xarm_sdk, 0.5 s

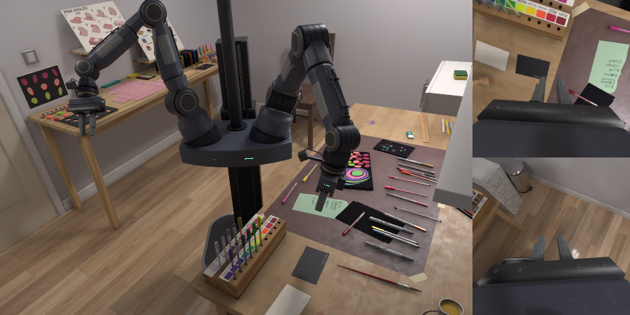R 313 -480 347, 60 2 -80, 3 -100 0, 24. L 513 291 170, 0 -23 -97, -95 30 -7, 21. Base. Camera 1304 171 820, -85 -12 -51, -8 99 -10
right.set_servo_cartesian([312.9, -479.9, 347.0, -179.8, -37.2, 1.8])
right.set_gripper_position(185)
left.set_servo_cartesian([512.6, 291.5, 169.8, -175.7, -12.3, -108.3])
left.set_gripper_position(162)
base.move(0.0, 0.0, 0.0)

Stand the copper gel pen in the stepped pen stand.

right.set_servo_cartesian([313.1, -480.2, 347.0, -179.9, -37.2, 1.8])
left.set_servo_cartesian([443.2, 399.0, 146.1, -175.8, 9.5, -112.3])
base.move(-0.1, 0.0, 0.0)
